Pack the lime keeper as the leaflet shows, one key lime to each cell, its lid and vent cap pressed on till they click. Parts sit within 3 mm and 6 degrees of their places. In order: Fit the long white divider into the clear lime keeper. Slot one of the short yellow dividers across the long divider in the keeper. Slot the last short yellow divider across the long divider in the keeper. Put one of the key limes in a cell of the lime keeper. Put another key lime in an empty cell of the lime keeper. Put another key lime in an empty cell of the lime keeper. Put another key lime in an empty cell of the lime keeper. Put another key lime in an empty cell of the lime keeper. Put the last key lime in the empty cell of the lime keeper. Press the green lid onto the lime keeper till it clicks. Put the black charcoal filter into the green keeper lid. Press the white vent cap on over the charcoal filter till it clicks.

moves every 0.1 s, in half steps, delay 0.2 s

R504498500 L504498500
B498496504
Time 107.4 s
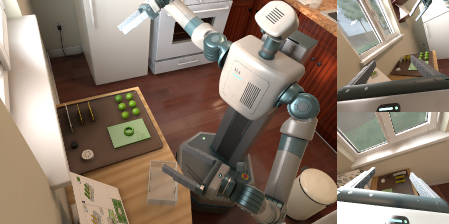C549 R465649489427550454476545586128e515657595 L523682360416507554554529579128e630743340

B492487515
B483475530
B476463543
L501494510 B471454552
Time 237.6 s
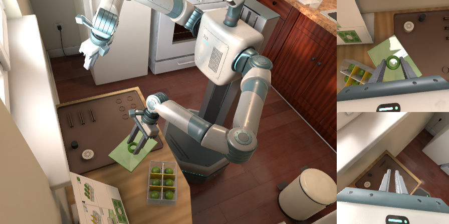C549 R435673457463590523551500586017e469616527 L487738398467592478447501584051e581672368

L598492406500450496500
L596496406500452496500
L590502413500456496500
L581506424500460496500
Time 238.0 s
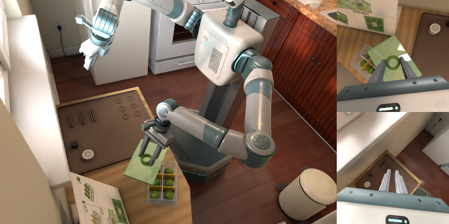C549 R435674457463590523551500586017e469616527 L502736383476592471426502567051e594670364

L563504441500470498500
L544502460500478498500e528496496
L526500478
hold
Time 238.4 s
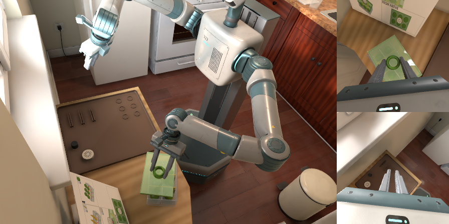C549 R435673457463590523551500586017e469616527 L515737370484593467413503549051e605671362

hold
hold
hold
hold
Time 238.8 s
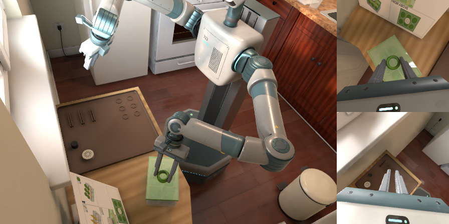C549 R435673457463590523551500586017e469616527 L518738367487593466410503544051e608670362

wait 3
L500496504
hold
hold
L500502504
L500506504
L500512504
L500512504
L500510504
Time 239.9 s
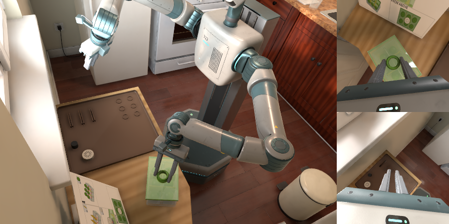C549 R435673457463590523551500586017e469616527 L518738367487593466410503544051e607671362

L502506504
L505504506498500502500
L509502509
L509502509496500504500
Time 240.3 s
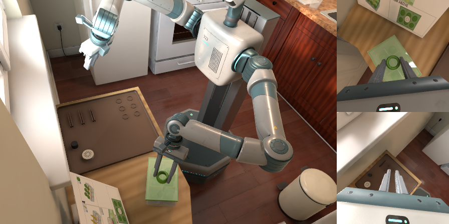C549 R435673457463590523551500586017e469616527 L518740367487593466410503544051e607672362

L505504508496500506500
L503506506495500508500
L501506506495500508500
L502506504
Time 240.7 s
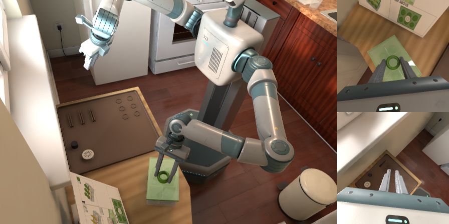C549 R435673457463590523551500586017e469616527 L519741368484592464410502544051e609672362

L502506504498500504500
L500506502
L500504502
L500502502
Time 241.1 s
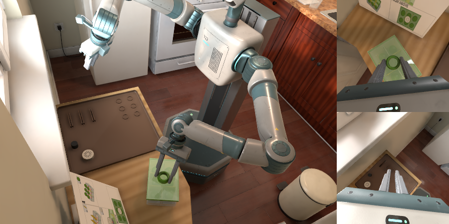C549 R435673457463590523551500586017e469616527 L519743368482591462410500544051e610674362

hold
hold
hold
hold
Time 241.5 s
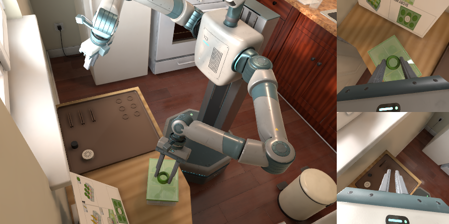C549 R435673457463590523551500586017e469616527 L519743368481591462410500544051e610674362

hold
L500506502
L500514502
L500522502
L502528502
L502530502
hold
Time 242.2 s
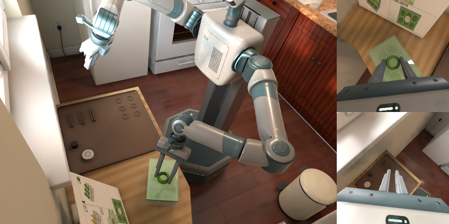C549 R435673457463590522551500586017e469616527 L519743368481590462410500544051e610674362

hold
hold
L500528502504500498500
hold
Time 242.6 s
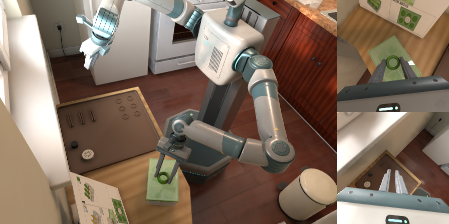C549 R435673458463590522551500586017e469617527 L519744368481590460410500544051e610675362

L500520502
L500506502
L500500502504500498515
L500498502
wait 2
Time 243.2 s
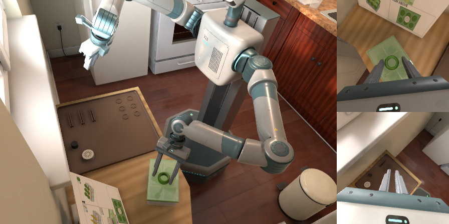C549 R434674457463590523551500586017e469617527 L519744368481590461410500544066e610675362

L502492502
L502484502
L498468504500502500500
L491452507500504500500
